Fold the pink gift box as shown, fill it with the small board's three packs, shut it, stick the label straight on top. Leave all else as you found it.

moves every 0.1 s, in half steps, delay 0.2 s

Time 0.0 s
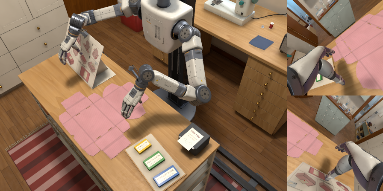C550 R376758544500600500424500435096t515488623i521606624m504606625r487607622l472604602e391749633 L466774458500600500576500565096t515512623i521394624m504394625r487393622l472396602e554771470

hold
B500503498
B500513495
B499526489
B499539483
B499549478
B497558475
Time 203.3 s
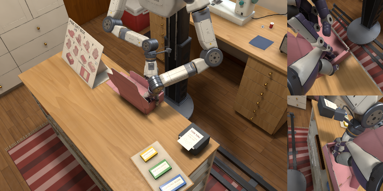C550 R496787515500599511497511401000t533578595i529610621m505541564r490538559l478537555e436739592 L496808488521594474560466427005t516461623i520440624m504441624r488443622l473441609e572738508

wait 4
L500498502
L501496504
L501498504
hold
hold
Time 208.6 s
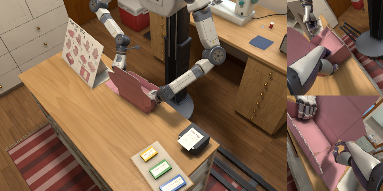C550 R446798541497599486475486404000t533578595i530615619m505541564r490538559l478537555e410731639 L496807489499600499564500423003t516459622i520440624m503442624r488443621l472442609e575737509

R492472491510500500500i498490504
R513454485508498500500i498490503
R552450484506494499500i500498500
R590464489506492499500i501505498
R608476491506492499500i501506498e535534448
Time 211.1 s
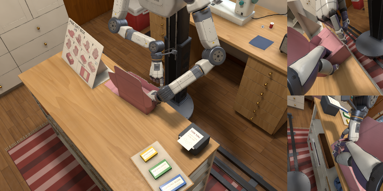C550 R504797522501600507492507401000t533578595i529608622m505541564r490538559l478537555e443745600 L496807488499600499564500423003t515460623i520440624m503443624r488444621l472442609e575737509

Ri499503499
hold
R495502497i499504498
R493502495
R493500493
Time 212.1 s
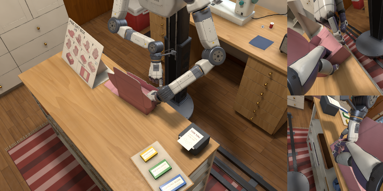C550 R502797521500600507493507400000t533578595i529608621m505541564r490538559l478537555e442744599 L496807488499600499564500423003t515460623i520441624m503443624r488444621l472442609e575737509

Ri498505499 L501500504500500500500
Ri498506498 Li500516494m502512493r499501499
R496502499
R501498506500500500500i498506498
R512492518i498506498
R519482523i498505498 Lt501476489m501511494r500500501
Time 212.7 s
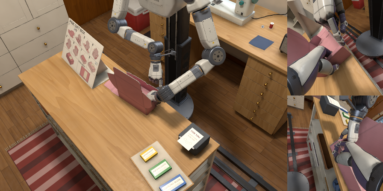C550 R502797521501600507493507400000t533578595i529608622m505541564r490538559l478537555e442744599 L496807488499600499564500423003t515460623i521441624m504443624r487444620l472442609e575737509

R518470517500500500500i500502499
R505464503500498500500i501497501e492494489
R494466489498498500500i502496502 Lt499476489i499515494r501504499
R485478476496496501500 L500500498
R479492467494492499500
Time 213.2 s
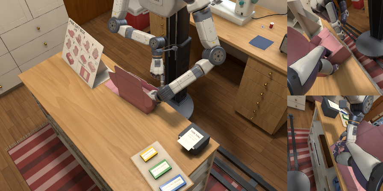C550 R505791524500600506494506400000t533578595i528612620m505541564r490538559l478537555e442744599 L496807489499600499564500423003t516460623i521441625m506443624r487444621l472442609e575737509

R477500464492490500500i500499500
R477504466492490500500
R483502473
hold
hold
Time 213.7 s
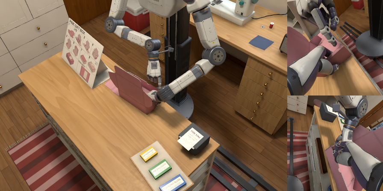C550 R500789515500600501501501400000t533578595i529610622m505541564r490538559l478537555e438742597 L496807489499600499564500423003t516460623i521441624m506443624r487445621l472442609e575737509

hold
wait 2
R500512498
R500522498
R498522500
R497516505
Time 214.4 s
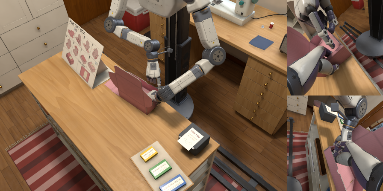C550 R499790514500600500501500400000t533578595i529610621m505541564r490538559l478537555e438741596 L496807489499600499564500423003t516460623i521441624m506443624r487445621l472442609e575737509

R495516507
R496518509e495500505
R494520509
R493522507502500502500
R494524509i498495502
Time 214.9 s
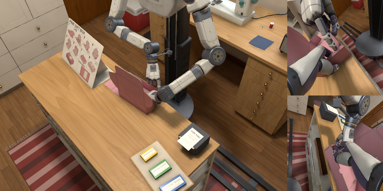C550 R499793515501600499501499400000t533578595i530613620m505541564r490538559l478537555e437742598 L496808489499600499564500423003t516460623i521441625m506443624r487445621l472442609e575737509

R492528510
R490530510
R490532510i497489505
Ri497486506
Ri496484507
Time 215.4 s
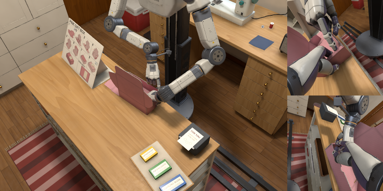C550 R498795516502600495502495400000t533578595i531619617m505541564r490538559l478537555e436743600 L496808489499600499564500423003t515461623i521441625m506443624r487445621l472442609e575737509

hold
Ri495482507
Ri495481508
R491526504517502505500i495480508
R491528504523502506500i495479508
R489530504529502505500i495478508
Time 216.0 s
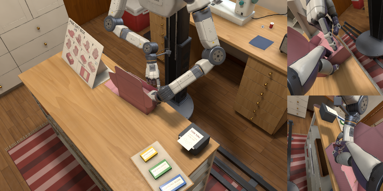C550 R498795516502600494502493400000t533578595i531619617m505541564r490538559l478537555e436743601 L496808489499600499564500423003t515461623i521441625m506443624r487445621l472442609e575737509

R487532505532502506500i495477508 Lt501476489r501503498
R485536507534504506500i494475508 L498498500498500498500
R483540507534504508500i494474508 L498500500495500493500
R483542509536504507500i494473508 L496502501490500490500
R481546510538502507500i493471508 L496504501490500488500
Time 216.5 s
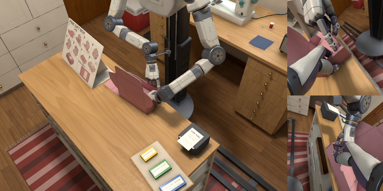C550 R498794516503600501503501400000t533578595i531619618m505541564r490538559l478537555e436742598 L496808489500600498564499423004t515461623i521441624m506443624r488445621l472442609e575737509

R481548510538502507500i493469509 L496506501489500486500
Ri493467509 L496508501489500486500
R484550511i493466508 L496508501487500486500
Ri492465508 L498510500488500488500
Ri492464508 L498512500487500486500t502475488i500514494m499510495r500502499
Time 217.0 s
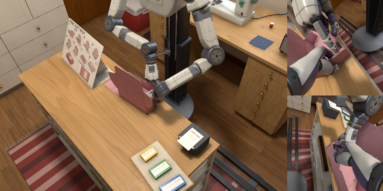C550 R498793516504600508503508400000t533578595i531618618m505541564r490538559l478537555e436740596 L496808489510599488563485424004t515461623i521441624m506443624r488446620l472442609e573737508

Ri492463508 L498514500489500486500
Ri492462508 L498516498491500487500
Ri492461508 L500514498t502472487i499511495
hold
Lm500508496r500499500
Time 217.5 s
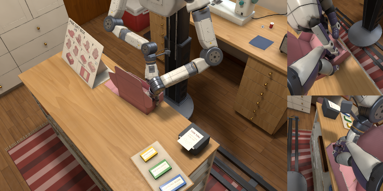C550 R498793516504600508503508400000t533578595i530617618m505541564r490538559l478537555e436740595 L496808489520596478561471426005t515463624i521443624m505444623r488447620l472442609e571738508

hold
R485550515
R490538512520502510500
R495520507508500511500
R502496502498496509500i493465507e499496494 L501508496
R509460492489494504500i498487501 L502504498
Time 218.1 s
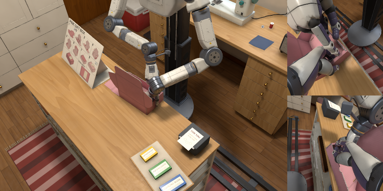C550 R498793516504600507503507400000t533578595i530615619m505541564r490538559l478537555e436741596 L496809489520595478561470426004t515463624i521443623m505444623r488446619l472442609e571738508

R495432505490496502500i501500500 L502502498498500498500
R472428526i502512499
R460442536i503518498e451482522
R464460533i505516497e455484521
R476480521500500500500i504512497
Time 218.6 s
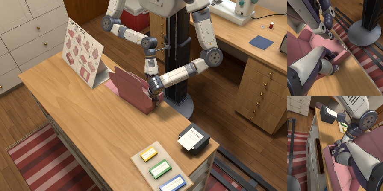C550 R496784518500600500505500400000t533578595i523588626m505541564r490538559l478537555e432740598 L496808489520595478561470426005t516462623i521442623m505443623r488446620l472442609e571738508

Ri503509497
hold
hold
Ri500501500
hold
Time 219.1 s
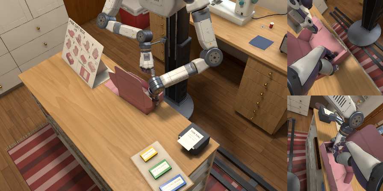C550 R491778522500600499505499400000t533578595i529609621m505541564r490538559l478537555e426737601 L496808489520595478561470426005t516462623i521442623m505443623r488446620l472442609e572738508

R500502500
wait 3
Re499506496 Le500506500
Re497512494 L502502500e504512497
R500500498e497518493 Le505520495
R500498498e496524491 Le507524493
Re496528489 Le507528493
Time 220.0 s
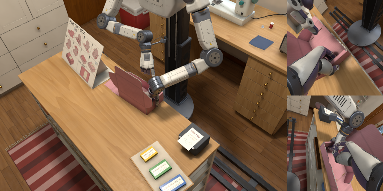C550 R491779522500600500505500400000t533578595i529610621m505541564r490538559l478537555e426738601 L496808489520595478561470427005t516462623i521442623m505443623r488446620l472442609e572739508

Re495532487 Le506532491
Re497534484 Le506534491
Re497534482 Le506534489
Re497532482 Le504534489
Re499532484 Le504532489
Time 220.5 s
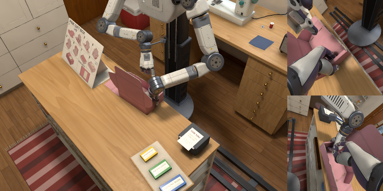C550 R491778522500600499505499400000t533578595i529610621m505541564r490538559l478537555e425746598 L496808489520595478561470426005t516462623i521442623m505443623r488446620l472442609e574746506

Re499530484 Le502530491
Re499524486 Le500526492
R500502498e500520488 L500504498e501522494
Re500514492 Le499516494
R500502500 Lt501472487
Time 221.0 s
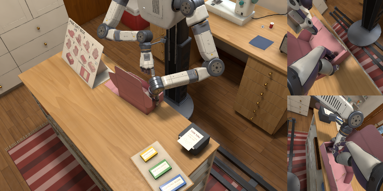C550 R491778522500600499505499400000t533578595i529610621m505541564r490538559l478537555e424753594 L496808489520595478561470426005t516462623i521442623m505443623r488446620l472442609e575753503

hold
hold
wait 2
L500504500
hold
R498502500 L500504502 B500501499
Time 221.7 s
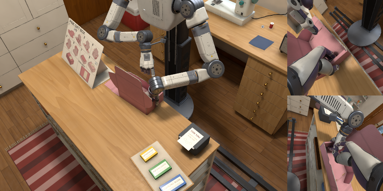C550 R491779522500600500505500400000t533578595i529610621m505541564r490538559l478537555e424755593 L496808489520595478561470426005t516462623i521442623m505443623r488446620l472442609e575755503

R498502502 B500502499
R498500502 L499504504 B500503499
R498500502500498500500 L499504504 B500503499
R496500503 L499504504 B501503498
R495500505 L499504506500498498500 B501504498
R495502505 L497504507 B500505497
